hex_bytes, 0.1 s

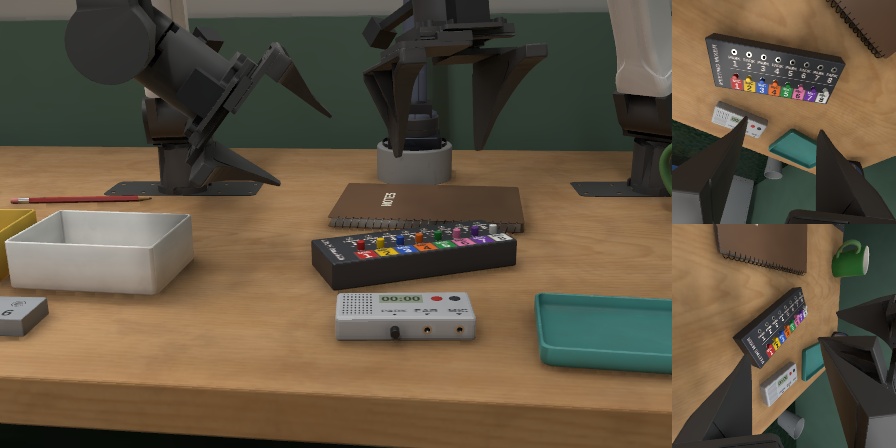R -40 145 701, 78 62 10, 62 -78 7, 75. L 89 143 691, 7 97 -25, 96 0 27, 75. Camera 263, -1 30 95, 100 2 0

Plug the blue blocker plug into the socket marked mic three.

done
